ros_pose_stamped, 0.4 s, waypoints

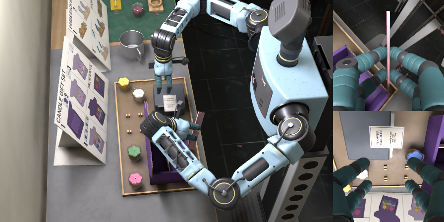R 420 -191 197, 0 3 -100, 0 100 3, 50, tips 19 -33 131, 19 33 131, -19 33 131, -19 -33 131. L 340 47 216, -66 -33 -68, -67 67 32, 0, tips 19 7 130, 19 -7 131, -19 -7 131, -19 7 131. Base. Camera 588 1081 1663, -9 -61 -79, -99 11 2
right_pose: {position: {x: 0.4201, y: -0.1906, z: 0.1974}, orientation: {x: -0.001, y: 1.000, z: 0.017, w: 0.002}}
right_gripper: {position: 0.0500}
right_thumb: {thumb_x: 0.0188, thumb_y: -0.0328, thumb_z: 0.1310}
right_index: {index_x: 0.0186, index_y: 0.0334, index_z: 0.1313}
right_middle: {middle_x: -0.0186, middle_y: 0.0329, middle_z: 0.1311}
right_ring: {ring_x: -0.0186, ring_y: -0.0330, ring_z: 0.1311}
left_pose: {position: {x: 0.3398, y: 0.0465, z: 0.2162}, orientation: {x: 0.405, y: -0.821, z: 0.003, w: 0.402}}
left_gripper: {position: 0.0000}
left_thumb: {thumb_x: 0.0186, thumb_y: 0.0067, thumb_z: 0.1305}
left_index: {index_x: 0.0186, index_y: -0.0075, index_z: 0.1307}
left_middle: {middle_x: -0.0186, middle_y: -0.0072, middle_z: 0.1308}
left_ring: {ring_x: -0.0186, ring_y: 0.0071, ring_z: 0.1307}
base: {forward: 0.0000, left: 0.0000, turn_left: 0.000}

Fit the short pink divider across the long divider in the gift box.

right_pose: {position: {x: 0.4203, y: -0.1928, z: 0.1969}, orientation: {x: -0.002, y: 1.000, z: 0.001, w: 0.001}}
right_gripper: {position: 0.0499}
right_middle: {middle_x: -0.0186, middle_y: 0.0329, middle_z: 0.1310}
right_ring: {ring_x: -0.0186, ring_y: -0.0330, ring_z: 0.1310}
left_pose: {position: {x: 0.3683, y: 0.0393, z: 0.2058}, orientation: {x: 0.210, y: -0.955, z: 0.001, w: 0.207}}
left_thumb: {thumb_x: 0.0186, thumb_y: -0.0011, thumb_z: 0.1269}
left_index: {index_x: 0.0186, index_y: 0.0046, index_z: 0.1248}
left_middle: {middle_x: -0.0186, middle_y: 0.0048, middle_z: 0.1248}
left_ring: {ring_x: -0.0186, ring_y: -0.0042, ring_z: 0.1254}
base: {forward: -0.0001, left: 0.0001, turn_left: 0.000}
